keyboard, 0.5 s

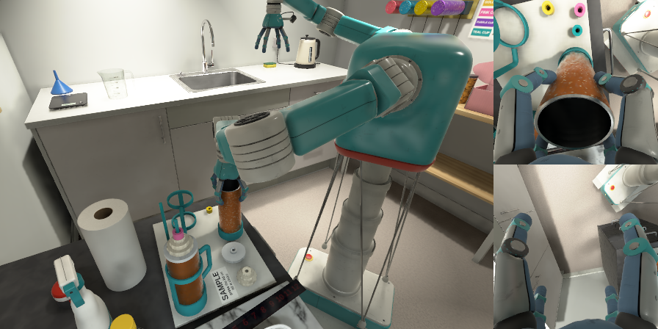R 106 160 1196, 0 100 0, -50 0 -86, 126, tips 0 -73 123, 72 0 123, 0 72 123, -72 0 123. L -52 494 630, 0 100 0, 50 0 87, 67, tips 0 38 122, 40 0 123, 0 -42 123, -40 0 122. Base. Camera 662, 0 53 85, 100 0 0

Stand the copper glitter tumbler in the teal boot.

L> a4 r39 z23 thumb 0 24 1 index 26 0 1 middle 0 -26 1 ring -25 0 1
